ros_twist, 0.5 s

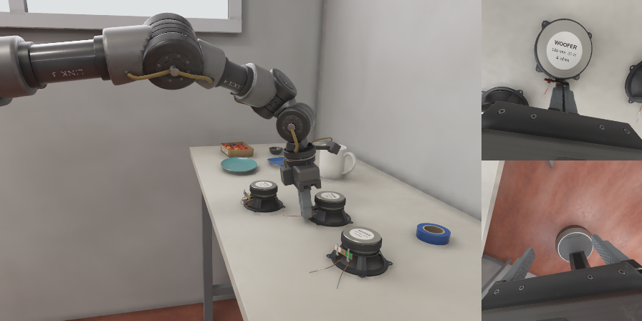R 523 68 1065, 0 0 -100, 0 -100 0, 110. L 509 761 862, 12 11 -99, 65 -76 0, 1. Camera 790 46 1192, -52 81 -27, 84 54 1

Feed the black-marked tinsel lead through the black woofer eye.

right_twist: {linear: {x: 0.000, y: 0.000, z: 0.000}, angular: {x: 0.00, y: 0.00, z: 0.00}}
right_gripper: {position: 0.110}
left_twist: {linear: {x: 0.001, y: 0.002, z: 0.001}, angular: {x: 0.00, y: 0.00, z: 0.00}}
left_gripper: {position: 0.009}
